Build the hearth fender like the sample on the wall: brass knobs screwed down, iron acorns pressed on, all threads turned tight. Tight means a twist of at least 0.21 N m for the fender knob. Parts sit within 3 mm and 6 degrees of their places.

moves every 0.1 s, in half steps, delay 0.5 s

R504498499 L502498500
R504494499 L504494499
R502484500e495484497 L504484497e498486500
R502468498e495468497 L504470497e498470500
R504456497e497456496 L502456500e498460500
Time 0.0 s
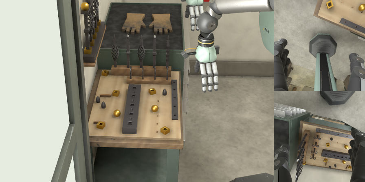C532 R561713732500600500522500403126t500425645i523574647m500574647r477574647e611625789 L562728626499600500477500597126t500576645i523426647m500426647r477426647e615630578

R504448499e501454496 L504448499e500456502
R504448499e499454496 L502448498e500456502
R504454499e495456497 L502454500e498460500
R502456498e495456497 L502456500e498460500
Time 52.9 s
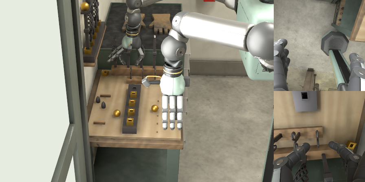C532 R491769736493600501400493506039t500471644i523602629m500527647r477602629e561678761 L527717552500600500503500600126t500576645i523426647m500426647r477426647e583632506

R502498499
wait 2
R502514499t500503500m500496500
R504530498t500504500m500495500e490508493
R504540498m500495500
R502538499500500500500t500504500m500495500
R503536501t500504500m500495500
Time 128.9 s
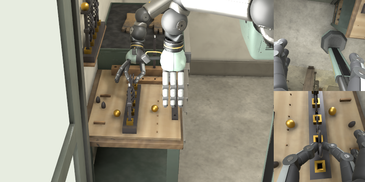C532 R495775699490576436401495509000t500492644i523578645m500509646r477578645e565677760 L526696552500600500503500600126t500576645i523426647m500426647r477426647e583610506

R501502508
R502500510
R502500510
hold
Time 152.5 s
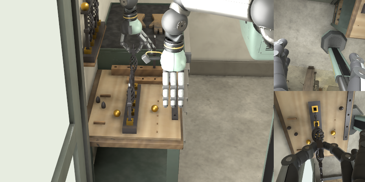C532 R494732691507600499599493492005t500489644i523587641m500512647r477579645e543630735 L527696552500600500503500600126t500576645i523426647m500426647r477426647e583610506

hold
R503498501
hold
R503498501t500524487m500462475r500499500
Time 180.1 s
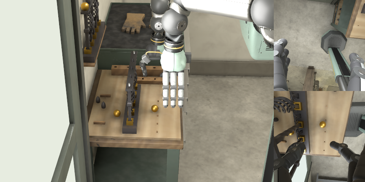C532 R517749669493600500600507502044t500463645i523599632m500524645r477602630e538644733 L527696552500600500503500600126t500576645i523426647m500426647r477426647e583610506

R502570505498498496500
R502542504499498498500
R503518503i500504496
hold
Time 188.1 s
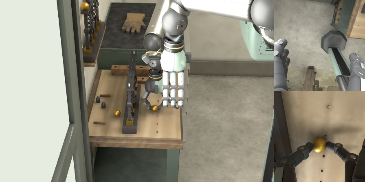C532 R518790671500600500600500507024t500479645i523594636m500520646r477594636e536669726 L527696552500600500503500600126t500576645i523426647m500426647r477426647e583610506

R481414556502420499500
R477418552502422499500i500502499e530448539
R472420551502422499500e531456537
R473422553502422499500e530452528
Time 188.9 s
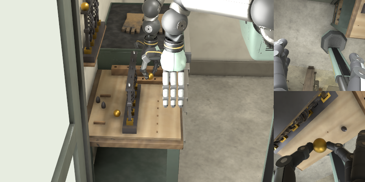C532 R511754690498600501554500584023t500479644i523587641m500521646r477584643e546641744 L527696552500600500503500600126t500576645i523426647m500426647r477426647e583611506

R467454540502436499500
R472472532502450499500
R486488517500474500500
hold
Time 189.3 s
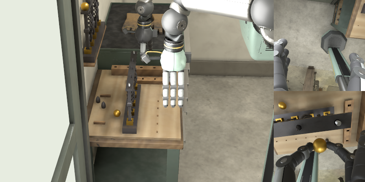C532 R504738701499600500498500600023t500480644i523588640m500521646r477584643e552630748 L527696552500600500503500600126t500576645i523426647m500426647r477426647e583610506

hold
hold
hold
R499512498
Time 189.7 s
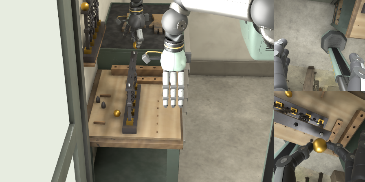C532 R497729709500600500459500591023t500480644i523588640m500521646r477584643e553626747 L527696552500600500503500600126t500576645i523426647m500426647r477426647e583611506

R494526496
R496526495
R499518498
R502516499
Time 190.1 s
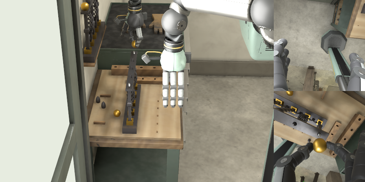C532 R496729709500600500456500590023t500480644i523588640m500521646r477584643e553626747 L527696552500600500503500600126t500576645i523426647m500426647r477426647e583611506

R504514500
hold
R503500501
hold
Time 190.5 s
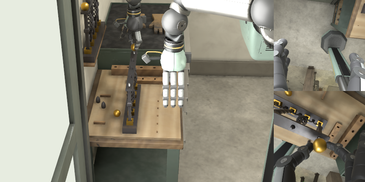C532 R495733709500600500456500590023t500480644i523588640m500521646r477584643e551628746 L527696552500600500503500600126t500576645i523426647m500426647r477426647e583611506

hold
R502500499500546500500t500524490m500464482r500505497e495524504
R502500499500594500500t500529486m500458475
R501500502499614498500m500457474
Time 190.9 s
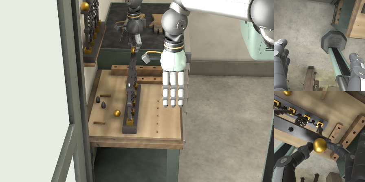C532 R495736708500600500456500590023t500480644i523588640m500521646r477584643e550629746 L527696552500600500503500600126t500576645i523426647m500426647r477426647e583611506

R501500502497614499500e496518502
R502500499498614501500
R502500499500614500500
R503500501500616500500e496516500
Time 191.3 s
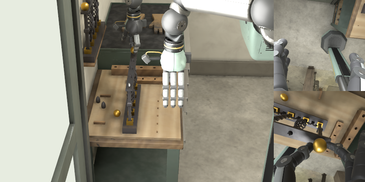C532 R495736708500600501488499599023t500480644i523588640m500520646r477587642e550633747 L527696552500600500503500600126t500576645i523426647m500426647r477426647e583611506

R501500502500616500500
R500500500498614501500e497508499
R503500501498614501500e499498498
R503500501500614500500e495498493
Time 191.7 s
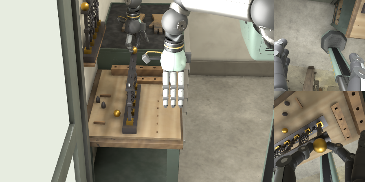C532 R495736708500600500559500581023t500480644i523588640m500520646r477589640e550636748 L527696552500600500503500600126t500576645i523426647m500426647r477426647e583611506

R503500501500614500500
R503500501500614500500e495498493
R503500501500614500500
R503500501500614500500e497506497
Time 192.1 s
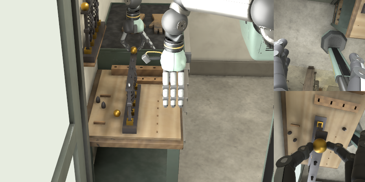C532 R495737709500600500600500507023t500480644i523588640m500520646r477589640e550638749 L527696552500600500503500600126t500576645i523426647m500426647r477426647e583611506

R503500501498614501500e498496496
R503500501498616501500
R504500500500616500500e496500495
R503500501500614500500e495496493
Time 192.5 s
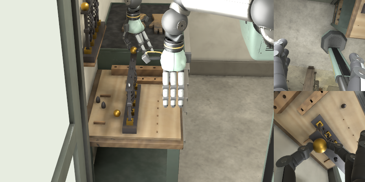C532 R495737709500600501563500423023t500480644i523588640m500520646r477589640e550638749 L527696552500600500503500600126t500576645i523426647m500426647r477426647e583611506

R503500501500614500500
R503500501498614501500e496504495
R503500501498616501500e499498498
R504500500500616500500e497502497
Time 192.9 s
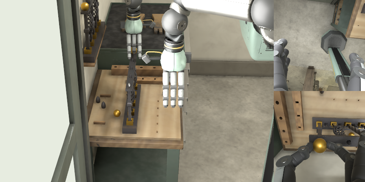C532 R495737709500600500493500400023t500480644i523588640m500520646r477589640e551638750 L527696552500600500503500600126t500576645i523426647m500426647r477426647e583611506

R504500500500616500500e495498493
R502500499498614501500
R502500499498606501500e497510499
R503500501500566500500
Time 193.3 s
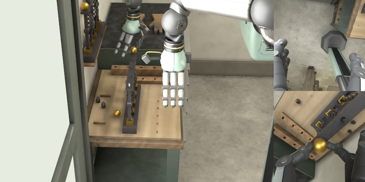C532 R495737709500600500421500439023t500480644i523588640m500520646r477589640e551638750 L527696552500600500503500600126t500576645i523426647m500426647r477426647e583611506

R501500502500526500500
hold
hold
R503500501500496500500t500523490m500466482
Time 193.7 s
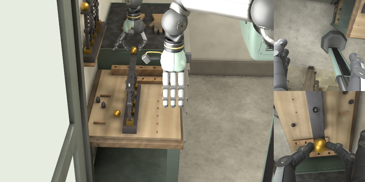C532 R495737708500600500402500520023t500480644i523588640m500520646r477589640e551639750 L527696552500600500503500600126t500576645i523426647m500426647r477426647e583611506

R503498501500494500500t500508498m500487496
R503498501500494500500t500499500m500500501
R503498501500486500500m500501500
R503500501500448500500t500499500
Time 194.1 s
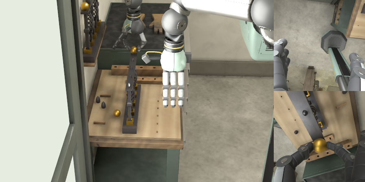C532 R495737709500600500408500539023t500480644i523588640m500520646r477589640e551639750 L527696552500600500503500600126t500576645i523426647m500426647r477426647e583611506

R500500500500406500500m500500499e497486493
R500498500500386500500t500498499m500502499
R502498499500382500500t500494500i500505497m500504500r500504497e495480489
R503500501500382500500t500493500i500506496m500504500r500509493
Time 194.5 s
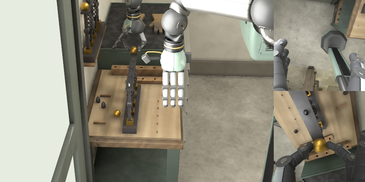C532 R495737709500600500407500536026t500478645i523588640m500522647r477589640e551639750 L527696552500600500503500600126t500576645i523426647m500426647r477426647e583611506

R503498501501382502500t500495500m500502500e497478488
R504498500500384500500t500498500i500509493r500506495
R504498500500382500500i500508493e498494495
R503498501500384500500i500507494r500509493
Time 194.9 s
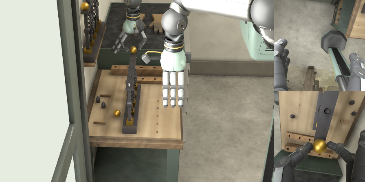C532 R495737708500600500405501468030t500476645i523589640m500524646r477589640e550637749 L527696552500600500503500600126t500576645i523426647m500426647r477426647e583611506

R503500501500384500500r500511491e497502497
R503498501500380500500r500509492
R503500503500382500500i500504496r500504496e500500500
R503498501500384500500e498506501
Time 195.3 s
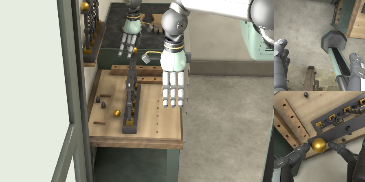C532 R495737708500600500464501407038t500471645i523597634m500527646r477593637e550632747 L527696552500600500503500600126t500576645i523426647m500426647r477426647e583611506

R504498500500382500500r500501499
R503500501501382502500i500504496e497504499
R503500501501380502500i500504496
R503498501500384500500e497504497
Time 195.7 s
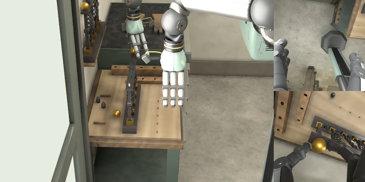C532 R495737709500600500558500418038t500471645i523600632m500527646r477602630e550632747 L527696552500600500503500600126t500576645i523426647m500426647r477426647e583611506

R503496501500382500500
R503500501500384500500e497504497
R501498502500380500500
R503500501500382500500e496502495
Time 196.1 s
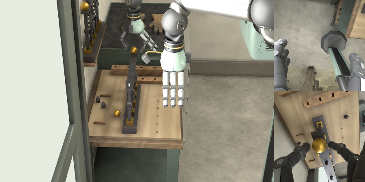C532 R495737709500600500598500482038t500471645i523599632m500527646r477602629e550632747 L527696552500600500503500600126t500576645i523426647m500426647r477426647e583610506

R502498499501384502500e497506499
R503498501500382500500
R501498502500382500500e497504497
R501498502500382500500
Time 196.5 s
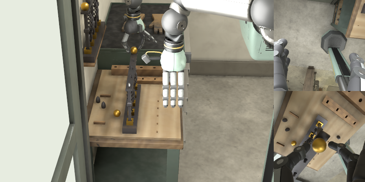C532 R495737709500600500568500573038t500471645i523599632m500527646r477603629e550632747 L527696552500600500503500600126t500576645i523426647m500426647r477426647e583611506

R503500501500392500500
R502498499500430500500
R504498498500474500500
hold
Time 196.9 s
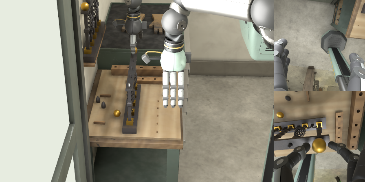C532 R495737709500600500499500600038t500471645i523599632m500527646r477603629e550632747 L527696552500600500503500600126t500576645i523426647m500426647r477426647e583611506

R503498501
Rt500501500i500503497
R503498501498504501500t500504500m500496500
hold
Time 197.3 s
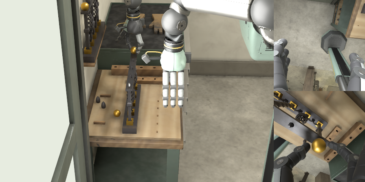C532 R495737709500600501440500580038t500471645i523599632m500527646r477603629e550631746 L527696552500600500503500600126t500576645i523426647m500426647r477426647e583611506

R503500501500506500500t500504500
R503500501500506500500t500504500i500504496m500496500
R503500501500506500500t500504500
R503500501500514500500t500504500m500496500
R503500501500552500500t500504499m500494498
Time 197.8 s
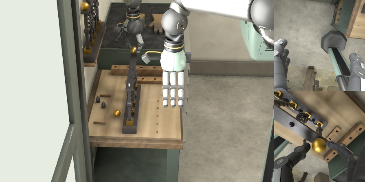C532 R495737709500600500440500580036t500472645i523599633m500526646r477603629e550631746 L527696552500600500503500600126t500576645i523426647m500426647r477426647e583611506

R503498501500592500500t500515494i500502498m500476490r500496504
R503498501500612500500t500526488i500499501m500462479r500494505
R503498501500616500500t500529486i500496503m500459476r500494505
R502498499500616500500t500530486i500495504m500459476r500494505
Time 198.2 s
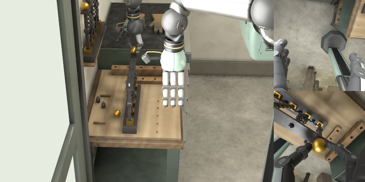C532 R495737709500600500445500583027t500477645i523598633m500522646r477603629e550631747 L527696552500600500503500600126t500576645i523426647m500426647r477426647e583611506

R502498499500616500500t500529486i500495504r500494505e496516500
R504498498500616500500i500495504m500459475r500493505
R504498498500620500500e496500495
R503498501500616500500
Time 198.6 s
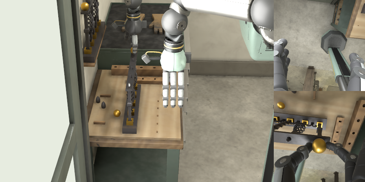C532 R495737709500600500499500600023t500478644i523597634m500519645r477600632e550635748 L527696552500600500503500600126t500576645i523426647m500426647r477426647e583611506

R502498499500616500500r500495503e497504497
R502498499500616500500e495498493
R502496499500616500500r500495503
R502498499500616500500e496500495
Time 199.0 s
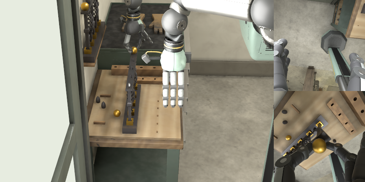C532 R495737709500600500576500565023t500479644i523591638m500519645r477592638e551639750 L527696552500600500503500600126t500576645i523426647m500426647r477426647e583611506

R502498499500616500500e494494492
R502496499498618501500r500498501
R502498499498618501500e499498498
R503498501499618498500
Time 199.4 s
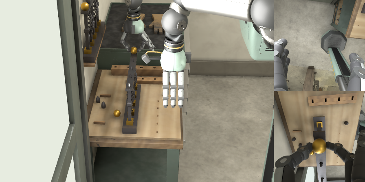C532 R495737709500600500599500483022t500479644i523587641m500519645r477587641e550638749 L527696552500600500503500600126t500576645i523426647m500426647r477426647e583611506

R502498499499618498500r500498501e496500495
R502498499500618500500e495496493
R502498499500618500500
R503498501498616501500e500502500
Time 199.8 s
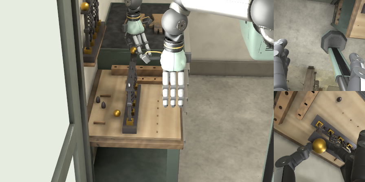C532 R495737708500600500551501414022t500479644i523587641m500519645r477584643e550639750 L527696552500600500503500600126t500576645i523426647m500426647r477426647e583610506

R503498503498618501500e498496496
R503498501500618500500
R502498499500616500500e496500495
R503498501500618500500
